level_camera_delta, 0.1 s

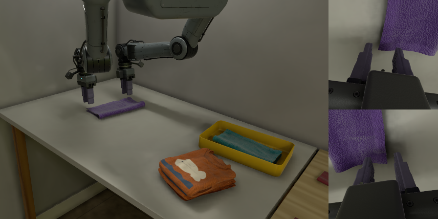R -155 560 1473, 10 99 -13, -63 16 76, 36. L -321 562 1335, 10 99 -12, 63 -16 -76, 36. Base. Camera 612, 2 40 92, 100 -6 0

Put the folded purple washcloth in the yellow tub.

R505508493502500501504 L506509494502500501504 B500500500
